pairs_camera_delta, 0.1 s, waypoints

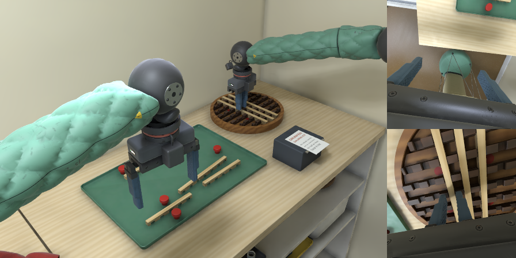R 183 -91 1448, 4 84 54, 73 -39 56, 19. L -51 108 709, 4 84 54, 81 -34 48, 110. Camera 769, -4 -84 -54

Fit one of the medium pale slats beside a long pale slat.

R: position x=-31 y=+25 z=-73 rotation rx=+0.8 ry=+15.1 rz=+9.7 grip=+4 | L: position x=+0 y=+0 z=+0 rotation rx=+0.1 ry=+0.0 rz=+0.0
